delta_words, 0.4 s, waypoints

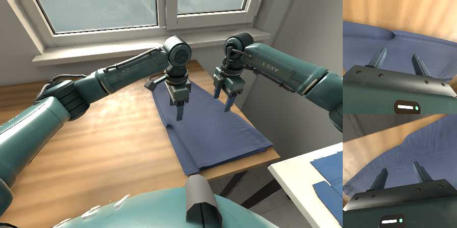R 192 376 430, 1 100 -1, 27 -1 -96, 70. L 15 372 383, 1 100 0, -27 1 96, 70. Base. Head 9 46. Camera 1192, 0 72 70, 100 0 0

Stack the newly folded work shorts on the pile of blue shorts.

R left 5 down 38 near 1 cw 1 L right 5 down 39 away 2 tipaway 0 B500500500 E499500
